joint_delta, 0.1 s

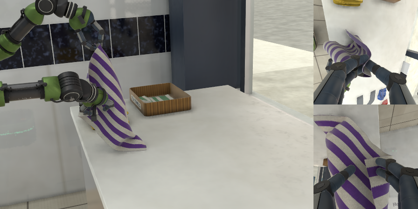R joints -4 -5 92 43 -37 -168, 531 -36 195, 15 78 -61, -98 19 1, 40, tips 0 -29 145, 12 28 147, -12 28 146. L joints -28 6 123 -23 -67 -163, 569 42 412, 44 -1 -90, 90 -9 43, 0, tips 0 7 145, 12 -2 146, -12 -5 147. Torso joints 840. Base. Camera 326 -1430 644, 28 91 -30, 95 -31 -5

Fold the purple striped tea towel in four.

R500500500500500500499t500500500i500500500m500500500 L534492510507500513500t500477487i500519490m500519490
